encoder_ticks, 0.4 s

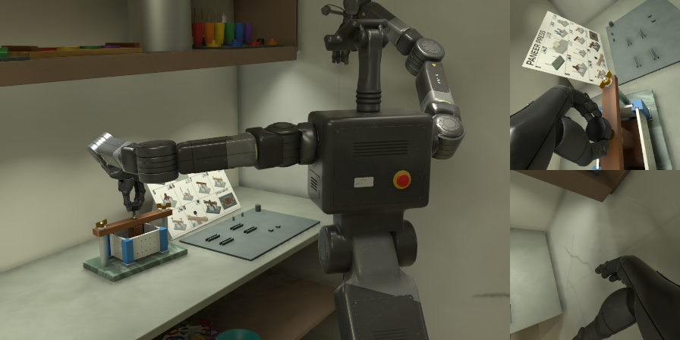R joints 128 15 -83 49 -94 95 -146, 566 -113 1407, 0 0 -100, 100 0 0, 96, tips 15 -12 123, 21 106 124, 4 106 125, -13 107 122, -28 104 102. L joints 97 106 -99 82 121 -66 -61, 297 623 1004, 0 -2 -100, -88 48 -1, 34, tips 15 -23 124, 23 -71 125, 6 -71 125, -10 -43 56, -22 -41 51. Torso joints 347. Base. Camera -1398 560 1515, 96 -18 -24, -18 -98 -1
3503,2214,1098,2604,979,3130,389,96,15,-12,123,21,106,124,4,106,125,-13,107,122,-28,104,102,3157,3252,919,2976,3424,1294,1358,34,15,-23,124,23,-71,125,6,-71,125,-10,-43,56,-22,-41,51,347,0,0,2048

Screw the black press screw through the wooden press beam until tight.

3502,2215,1098,2605,979,3129,389,96,15,-12,123,21,106,124,4,106,125,-13,107,122,-28,104,102,3151,3245,922,2981,3410,1303,1370,19,15,-30,123,23,-68,125,6,-68,125,-10,-43,55,-21,-41,52,347,0,0,2048
